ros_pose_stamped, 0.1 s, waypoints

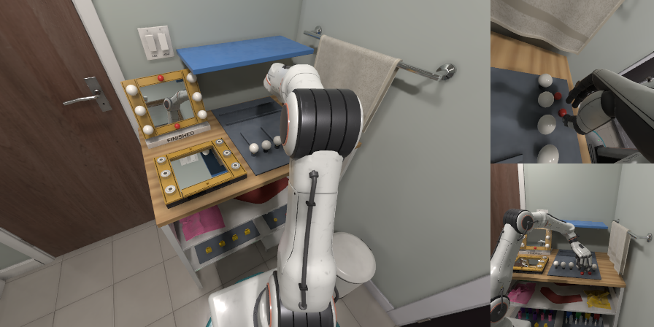R 555 -323 60, 0 1 -100, -45 -89 -1, 29, tips 21 42 176, 33 92 178, 9 91 178, -14 57 94, -31 55 85. Base. Head -20 45. Camera 18 128 584, 67 -24 -71, -34 -94 0
pose: {position: {x: 0.5550, y: -0.3227, z: 0.0598}, orientation: {x: -0.973, y: 0.231, z: 0.002, w: 0.003}}
gripper: {position: 0.0287}
thumb: {thumb_x: 0.0214, thumb_y: 0.0416, thumb_z: 0.1761}
index: {index_x: 0.0335, index_y: 0.0919, index_z: 0.1777}
middle: {middle_x: 0.0090, middle_y: 0.0913, middle_z: 0.1784}
ring: {ring_x: -0.0141, ring_y: 0.0573, ring_z: 0.0938}
little: {little_x: -0.0306, little_y: 0.0553, little_z: 0.0848}
base: {forward: 0.0000, left: 0.0000, turn_left: 0.000}
head: {pan: -0.342, tilt: 0.784}

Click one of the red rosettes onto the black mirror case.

pose: {position: {x: 0.5606, y: -0.3214, z: 0.0459}, orientation: {x: -0.973, y: 0.230, z: 0.003, w: 0.003}}
gripper: {position: 0.0289}
thumb: {thumb_x: 0.0216, thumb_y: 0.0421, thumb_z: 0.1761}
index: {index_x: 0.0334, index_y: 0.0921, index_z: 0.1777}
middle: {middle_x: 0.0091, middle_y: 0.0914, middle_z: 0.1785}
ring: {ring_x: -0.0141, ring_y: 0.0572, ring_z: 0.0938}
little: {little_x: -0.0303, little_y: 0.0554, little_z: 0.0849}
base: {forward: -0.0001, left: -0.0002, turn_left: 0.000}
head: {pan: -0.341, tilt: 0.784}
